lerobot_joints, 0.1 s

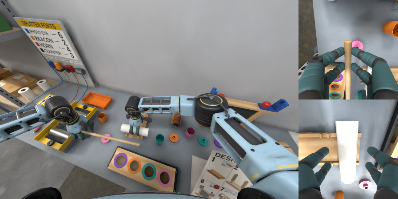R joints 76 0 -102 76 -101 75 90, 423 77 103, 0 1 -100, -98 20 0, 73, tips 18 -45 131, 19 45 131, -19 45 131, -19 -45 131. L joints 79 87 -95 127 -101 77 29, 355 334 173, 0 0 -100, 98 -21 0, 8, tips 19 12 130, 19 -13 131, -19 -13 131, -19 12 131. Torso joints 748. Base. Head 0 48. Camera 132 2 687, 67 0 -74, 0 -100 0
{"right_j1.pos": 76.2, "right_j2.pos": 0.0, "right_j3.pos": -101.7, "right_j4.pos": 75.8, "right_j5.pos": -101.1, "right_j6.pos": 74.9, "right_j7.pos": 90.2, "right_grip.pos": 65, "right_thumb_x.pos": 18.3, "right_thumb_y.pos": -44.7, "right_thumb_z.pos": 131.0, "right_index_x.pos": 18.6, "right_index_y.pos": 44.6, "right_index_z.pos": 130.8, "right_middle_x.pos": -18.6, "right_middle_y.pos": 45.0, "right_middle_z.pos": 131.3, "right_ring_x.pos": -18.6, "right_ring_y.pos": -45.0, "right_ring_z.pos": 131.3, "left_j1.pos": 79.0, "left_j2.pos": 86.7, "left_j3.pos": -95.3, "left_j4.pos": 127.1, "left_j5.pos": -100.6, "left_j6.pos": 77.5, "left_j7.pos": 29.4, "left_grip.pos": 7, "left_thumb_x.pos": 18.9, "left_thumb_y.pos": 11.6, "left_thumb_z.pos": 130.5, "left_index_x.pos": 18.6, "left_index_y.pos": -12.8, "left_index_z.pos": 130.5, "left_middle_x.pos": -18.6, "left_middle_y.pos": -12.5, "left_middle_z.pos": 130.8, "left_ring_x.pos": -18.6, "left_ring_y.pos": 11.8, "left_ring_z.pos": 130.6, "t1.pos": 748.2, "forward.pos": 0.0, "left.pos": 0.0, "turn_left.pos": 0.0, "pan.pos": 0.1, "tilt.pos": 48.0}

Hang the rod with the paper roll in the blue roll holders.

{"right_j1.pos": 74.7, "right_j2.pos": -0.7, "right_j3.pos": -102.6, "right_j4.pos": 73.8, "right_j5.pos": -101.9, "right_j6.pos": 73.5, "right_j7.pos": 89.4, "right_grip.pos": 66, "right_thumb_x.pos": 18.3, "right_thumb_y.pos": -45.0, "right_thumb_z.pos": 131.0, "right_index_x.pos": 18.6, "right_index_y.pos": 44.9, "right_index_z.pos": 130.8, "right_middle_x.pos": -18.6, "right_middle_y.pos": 45.5, "right_middle_z.pos": 131.1, "right_ring_x.pos": -18.6, "right_ring_y.pos": -45.4, "right_ring_z.pos": 131.3, "left_j1.pos": 79.0, "left_j2.pos": 86.7, "left_j3.pos": -95.3, "left_j4.pos": 127.0, "left_j5.pos": -100.5, "left_j6.pos": 77.4, "left_j7.pos": 29.3, "left_grip.pos": 0, "left_thumb_x.pos": 18.8, "left_thumb_y.pos": -0.2, "left_thumb_z.pos": 125.3, "left_index_x.pos": 18.6, "left_index_y.pos": 6.1, "left_index_z.pos": 121.5, "left_middle_x.pos": -18.6, "left_middle_y.pos": 6.2, "left_middle_z.pos": 121.6, "left_ring_x.pos": -18.6, "left_ring_y.pos": -6.4, "left_ring_z.pos": 121.7, "t1.pos": 748.2, "forward.pos": 0.0, "left.pos": -0.1, "turn_left.pos": 0.0, "pan.pos": 0.2, "tilt.pos": 48.0}
